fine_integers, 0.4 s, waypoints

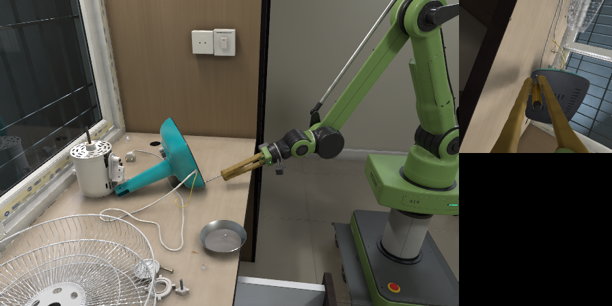R 341 -777 46, 30 -88 -36, 54 -16 83, 9. Camera 1252 -644 606, -88 -12 -46, -13 99 0
34136,-77664,4637,17871,7591,-953,947

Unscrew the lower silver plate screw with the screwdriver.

33991,-77856,4318,15455,12088,-4376,0
